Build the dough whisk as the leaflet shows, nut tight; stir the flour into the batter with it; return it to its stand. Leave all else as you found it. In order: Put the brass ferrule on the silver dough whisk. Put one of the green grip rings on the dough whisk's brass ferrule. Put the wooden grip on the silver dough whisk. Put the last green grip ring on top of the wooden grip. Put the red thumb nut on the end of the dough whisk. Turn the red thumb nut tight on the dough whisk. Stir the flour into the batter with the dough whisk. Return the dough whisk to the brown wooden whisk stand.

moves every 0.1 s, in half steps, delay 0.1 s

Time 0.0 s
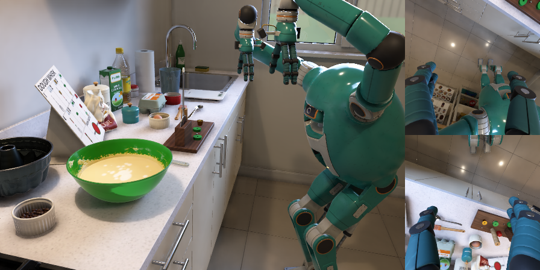C522 R546567597501600500515500401126t500425646i512574647m488574647e555543663 L559546496500600501485499599126t500575645i512426647m488426647e615523461

hold
R500492500 L502492501
R502478501499500502500e506480500 L504478501499500502500e506480502
R504460499e511460499 L506460502e509462503
R506444500499500502500e513450498 L506444502499500502500e507452504
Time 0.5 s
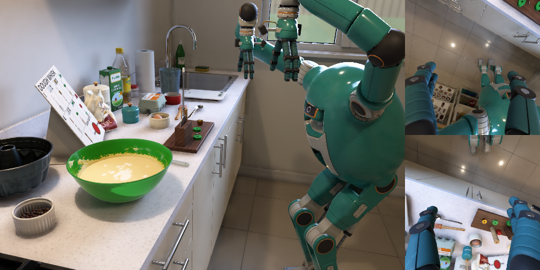C522 R546563597500600500515500401126t500425646i512574647m488574647e556541662 L559542496499600500485500599126t500575645i512426647m488426647e616521461

R504442501499500502500e514450496 L504442499499500502500e506450506
R502448501e518450498 L503446499499500502500e508450507
R502452501e520450498 L504450501e510452508
R502454501e522452497 L502454501e509452510
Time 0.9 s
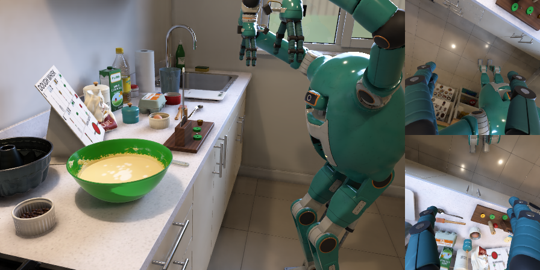C522 R547551597499600499515499401126t500425646i512574647m488574647e559530662 L560529496498600500486500599126t500575645i512426647m488426647e617510463

R500458500e525454496 L500458500e509456511
R498470499e525464496 L496468499e504464512
R492486499501500498500e525472494 L490484499501500498500e506466515
R490504499501500496500e516488497 L486504497501500496500
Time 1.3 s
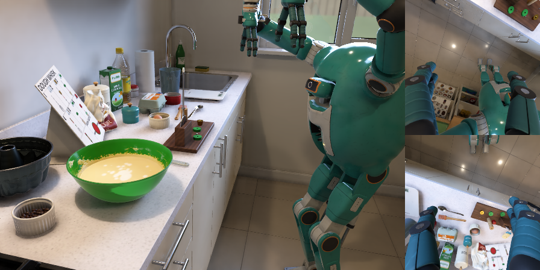C522 R547542597499600499515499401126t500425646i512574647m488574647e564520661 L560521496498600500485499599126t500575645i512426647m488426647e619500465

R492510499 L490512499
L494512498499500497500
L500492500
R504492499
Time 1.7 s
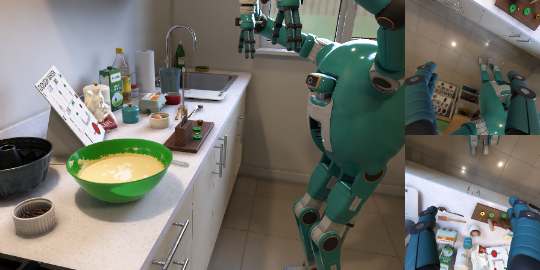C522 R545544597501600500515500401126t500425646i512574647m488574647e566519660 L558523496501600500486500599126t500575645i512426647m488426647e618499467

hold
hold
hold
hold
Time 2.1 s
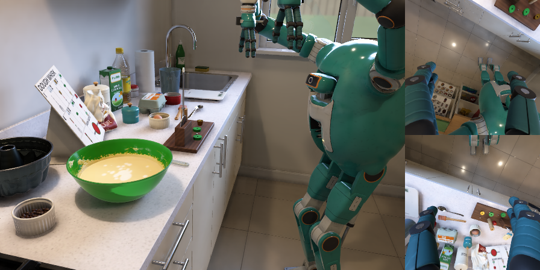C522 R546544597501600500515500401126t500425646i512574647m488574647e566519660 L558522496500600500486500599126t500575645i512426647m488426647e619498467

hold
hold
R507484517500494500500t500503500i500497500m500497500e510488514
R514472541500486500500t500512500i500489500m500489500e524474536
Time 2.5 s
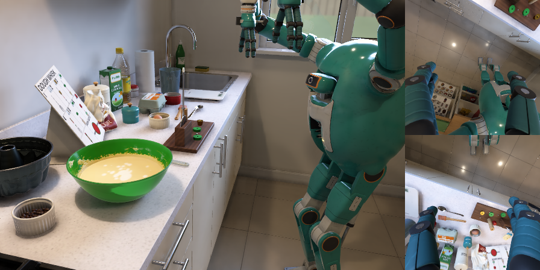C522 R546544598501600500515500401126t500425646i512574647m488574647e566519660 L558522496500600500486500599126t500575645i512426647m488426647e619498467

R523472575500476500500i500488500m500488500e548462571
R532478604500468500500t500510499i500489499m500489499e571456596
R537482620500464500500t500507499i500490499m500490499e590462609
R540490625500464500500t500506500i500489500m500489500e596478604
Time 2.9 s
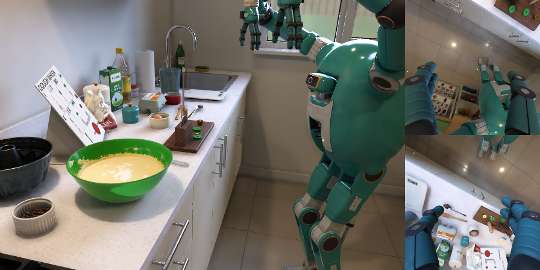C522 R552538615500600500534500406104t500438646i512559647m488559647e576511675 L558522496500600500486500599126t500575645i512426647m488426647e619498467

R539496621500464500500t500506500i500488500m500488500e588500591
R536496611502466501500t500506500i500487500m500487500e576516576
R527500587503474499500t500508500i500488500m500488500
R518500559503482499500t500508500i500488500m500488500
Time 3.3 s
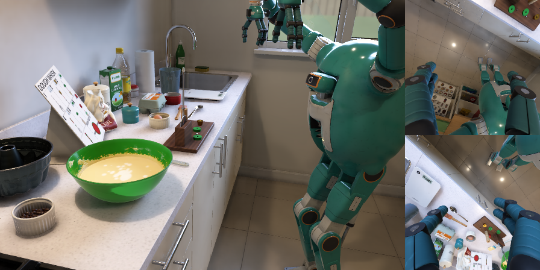C522 R560537641500600500557500418082t500446645i512545646m488545646e595511695 L559522496500600500486500599126t500575645i512426647m488426647e619498467

R509500529t500509500i500488500m500488500
R502498507500498500500t500509500i500495500m500495500
Rt500509500i500495500m500495500
Rt500510500
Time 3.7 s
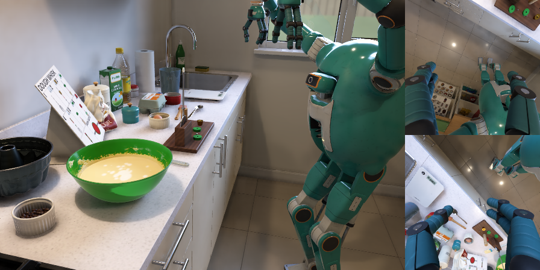C522 R561537646500600500562500421060t500457646i512534647m488534647e600513700 L558522496500600500486500599126t500575645i512426647m488426647e619498467

Rt500503500i500497500m500497500
Rt500512498i500488498m500488498
Rt500505500i500499500m500499500 B503503500
Rt500502500i500500501m500500501 B509507500
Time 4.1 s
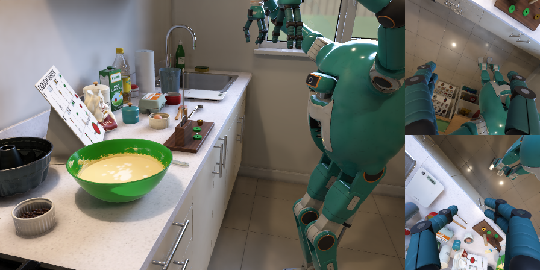C522 R561537646500600500562500421043t500467645i512527646m488527646e600513700 L559522496500600500486500599126t500575645i512426647m488426647e619498467

Rt500500501i500505501m500505501 B515512500
B520517500
B525522500
B530526500
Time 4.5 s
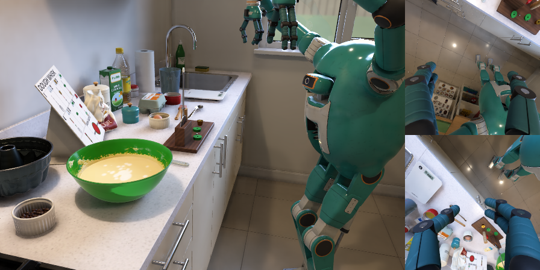C522 R555537639500600500562500421046t500468646i512531647m488531647e595513694 L552522489500600500486500599126t500575645i512426647m488426647e614498461

B534529500
B537532500
B540534500
B542535500
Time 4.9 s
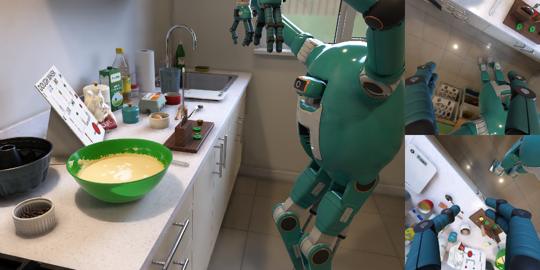C522 R542537624500600500562500421046t500468646i512531647m488531647e583513680 L539522474500600500486500599126t500575645i512426647m488426647e601498447

B543536500
B544537500
B543537500
B542536500
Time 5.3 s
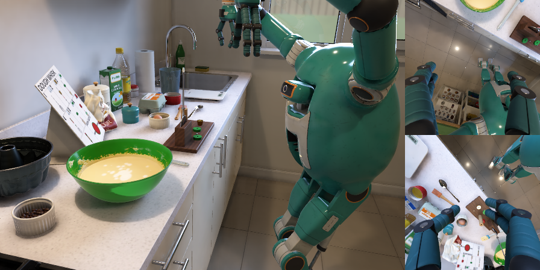C522 R525537605500600500562500421046t500468646i512531647m488531647e566513661 L523522455500600500486500599126t500575645i512426647m488426647e585498429

B540534500
B537532500
B534529500
B530525500
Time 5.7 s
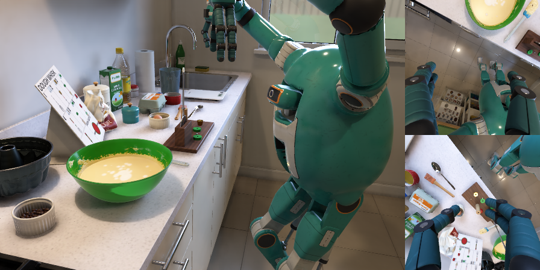C522 R510537588500600500562500421046t500468646i512531647m488531647e551513644 L508522438500600500486500599126t500575645i512426647m488426647e570498411

B525521500
B520517500
B515513500
B509508500
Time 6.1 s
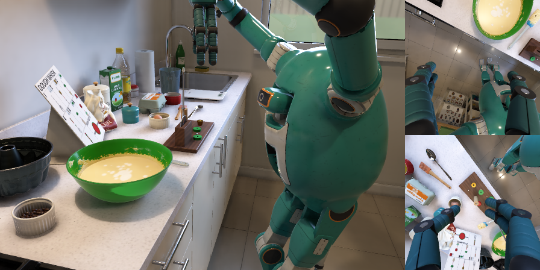C522 R501537578500600500562500421046t500468646i512531647m488531647e541513633 L498522428500600501486500599126t500575645i512426647m488426647e560498400

hold
hold
hold
hold
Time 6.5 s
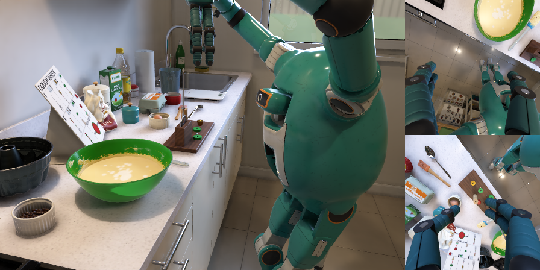C522 R501537577500600500562500421046t500468646i512531647m488531647e539513630 L498522427500600500486500599126t500575645i512426647m488426647e558498397

hold
hold
hold
hold
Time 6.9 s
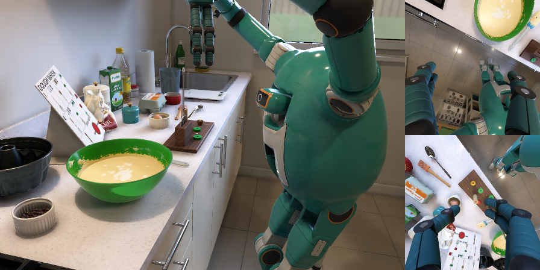C522 R500537577500600500562500421046t500468646i512531647m488531647e539513630 L497522426500600500486500599126t500575645i512426647m488426647e558498398

R500524500
R500556500500498500500
R497590501500496500500
R497614501500494500500
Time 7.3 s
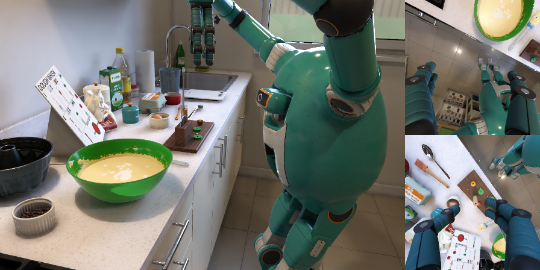C522 R500545577500600500563500422046t500468646i512531647m488531647e540514632 L498522427500600500486500599126t500575645i512426647m488426647e558498398

R499630502500492500500
R500634500500494500500 L500500500
R500634500499494502500
R500632500499494502500e501522511
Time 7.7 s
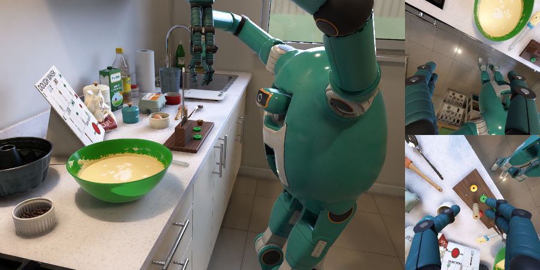C522 R500574577501600501566500425046t500468646i512531647m488531647e543521636 L498522427500600500486500599126t500575645i512426647m488426647e558498398

R499620502498494499500e496520505
R499602502498494499500
R500578500499496502500
R501556498
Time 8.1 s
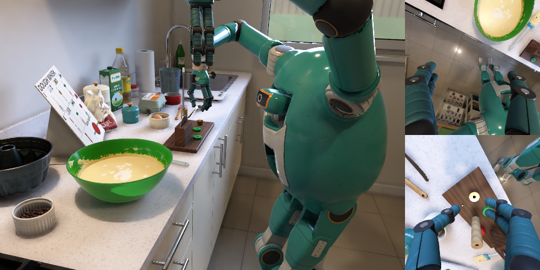C522 R500599577501600500569499428046t500468646i512531647m488531647e542526637 L497522427500600500486500599126t500575645i512426647m488426647e558498397

R500530500500498500500
R500510500
hold
hold
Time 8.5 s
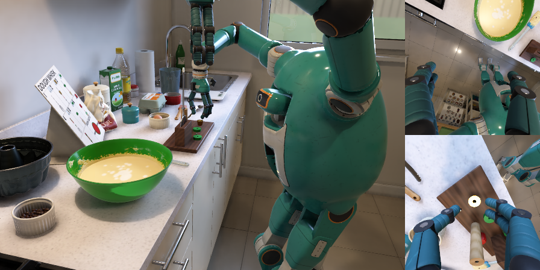C522 R500604577500600500570500429046t500468646i512531647m488531647e540529637 L498522427500600500486500599126t500575645i512426647m488426647e558498397

R504516501t500505500i500495500m500495500
R506534500t500512500i500488500m500488500
R504540499t500512500i500487500m500487500
R503534499t500505500i500495500m500495500
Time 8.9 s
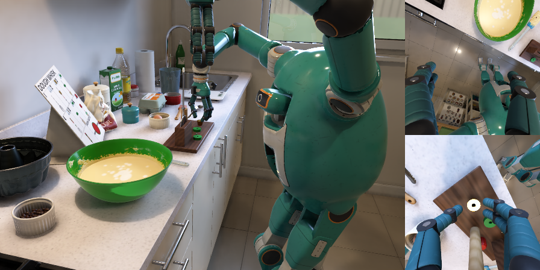C522 R501609577501600500570500429032t500476646i512524647m488524647e540530637 L498522427500600500486500599126t500575645i512426647m488426647e558498397

R500520500t500505499i500496499m500496499
R502508501t500504500i500496500m500496500
Rt500503499i500497499m500497499
Rt500505498i500495499m500495499
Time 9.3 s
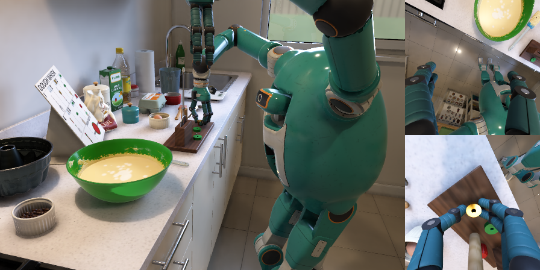C522 R502613577500600500570500429019t500482645i512518647m488518647e539532637 L498522427500600500486500599126t500575645i512426647m488426647e558498397

Rt500508497i500493498m500493498
Rm500494498
hold
R500496500t500507498m500494498
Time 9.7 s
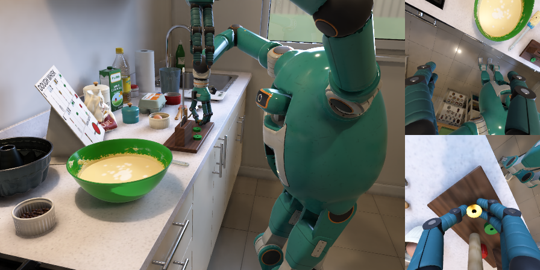C522 R502613577500600500570500429015t500484644i512515646m488516646e539532637 L497522427500600500486500599126t500575645i512426647m488426647e558498397

R498478499
R496456494
R490434486
R483418475
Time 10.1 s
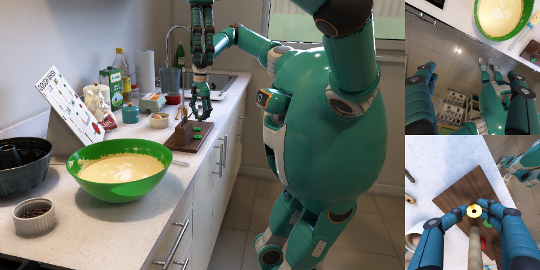C522 R501606576500600500570500429014t500484645i512515646m488516646e540530637 L498522427500600500486500599126t500575645i512426647m488426647e558498397

R476402464500500500500e476472477
R472394459t500505498m500495498
R469390456
R469394456i500496499
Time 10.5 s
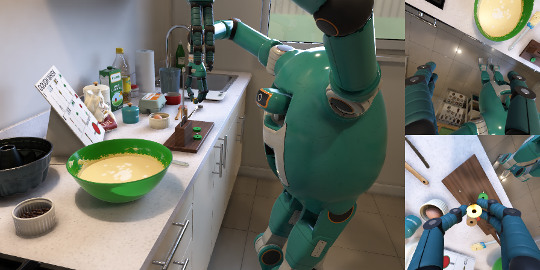C522 R495585568500600500570500429014t500484645i512515646m488516646e535525633 L498522427500600500486500599126t500575645i512426647m488426647e558498398

R467392453500498500500m500495499
R469394449e457462445
R469398441e456458437
R470404433e455460428
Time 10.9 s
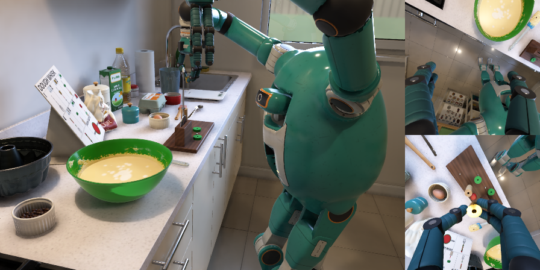C522 R488561558500600500571500429015t500484645i512515646m488516646e526518623 L497522427500600500486500599126t500575645i512426647m488426647e558498398

R473416419e452464416
R476424409500498500500e457462407
R480444404t500505499e469458405
R485458406t500504499e480458409
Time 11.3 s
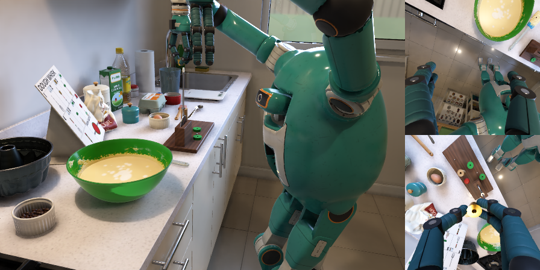C522 R482543540501600500571499430015t500484645i512515646m488516646e516510605 L497522427500600500486500599126t500575645i512426647m488426647e558498398

R490474425i500497499e488470428
R494488449m500496499
R496496475t500503499i500498499m500497499
hold
